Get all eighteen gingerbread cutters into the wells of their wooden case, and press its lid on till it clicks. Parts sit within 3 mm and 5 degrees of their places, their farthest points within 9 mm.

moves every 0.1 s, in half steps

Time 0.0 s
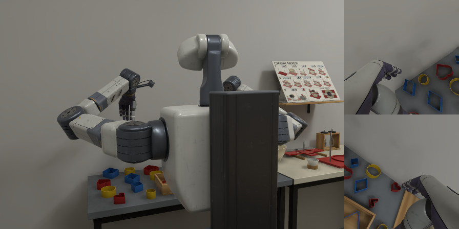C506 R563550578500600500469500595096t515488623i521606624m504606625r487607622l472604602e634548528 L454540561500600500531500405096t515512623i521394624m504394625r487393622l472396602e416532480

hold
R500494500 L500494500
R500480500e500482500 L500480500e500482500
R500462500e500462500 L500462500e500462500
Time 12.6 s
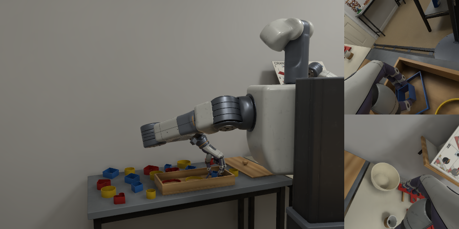C506 R668536590500600500493500600096t515488623i521606624m504606625r487607622l472604602e724534523 L555609562500600500405500532025t515475625i524435626m506435625r490458556l478458551e484551510

L500514500
L502510501
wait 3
Lt500495499i499502499m500502499
L498504499t500501500i500501500m500501500
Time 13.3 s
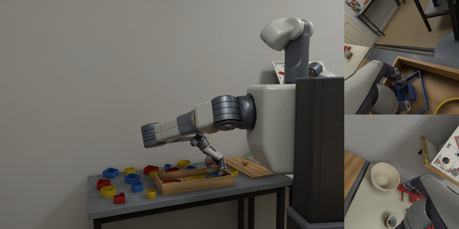C506 R668536590500600500493500600096t515488623i521606624m504606625r487607622l472604602e724534523 L556611562500600500405500532025t515475625i524435626m506434625r490458556l478458551e485551510

Lt500502500i500498500m500498500
L498502499t500504500i500496500m500496500
L499498502t500509500i500487500m500488500r500501502l500501501
L500494500t500515500i500482500m500482500r500503503l501503503
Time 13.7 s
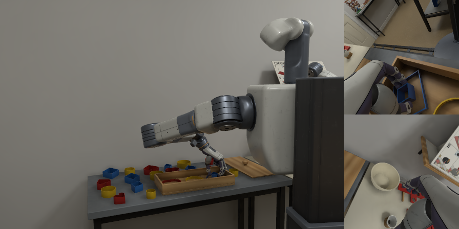C506 R668536590500600500493500600096t515488623i521606624m504606625r487607622l472604602e724534523 L555611562500600500405500532036t515480625i524429626m506429625r490458556l478458551e485551510

L502484501t500512500m500486500r500501506l500501504
L500474500t500506500r500500504l500501503
L497458501r500501503l500499504
L492448494r500500502l501501504
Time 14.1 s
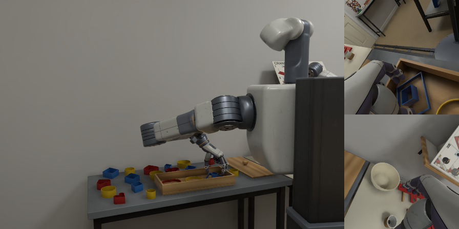C506 R668536590500600500493500600096t515488623i521606624m504606625r487607622l472604602e724534523 L555606562500600500405500532061t515491625i524415626m506415625r490460562l478460556e484549510

L473452483500502500500r500500502l501501504
L446464470r500500502
L417482455500504500500r500500502
L396494443500506500500r500500502e445470418
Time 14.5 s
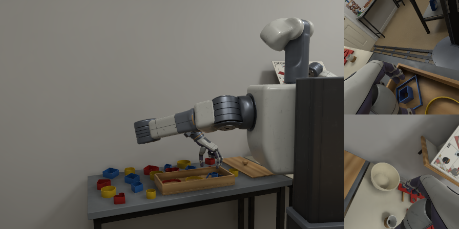C506 R668536590500600500493500600096t515488623i521606624m504606625r487607622l472604602e725534523 L546598557500600500406500533061t515491625i524415626m506415625r490460565l479461559e477545502

L386500436500506500500e448468410
L385500435500506500500e453464407
L385500435499506502500
L382502435499506502500
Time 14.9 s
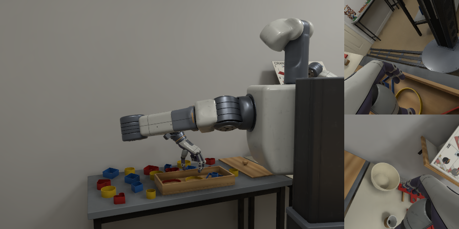C506 R668536590500600500493500600096t515488623i521606624m504606625r487607622l472604602e724534523 L522598544500600501407500537061t515491625i524415626m506415625r490460566l479461560e468538484

L385504438499506502500
L385508438498506499500
L382514435500506500500
L385520435500506500500
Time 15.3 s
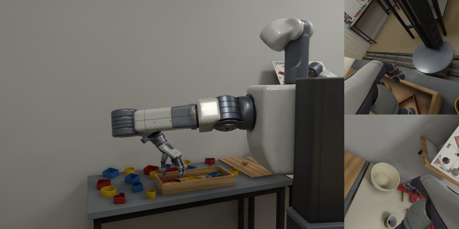C506 R668536590500600500493500600096t515488623i521606624m504606625r487607622l472604602e724534523 L499600531501600501409500541061t515491625i524415626m506415625r490460566l479461560e464531468

L391522439499506502500
L405520447499506502500
L435516465499504502500
L462512478
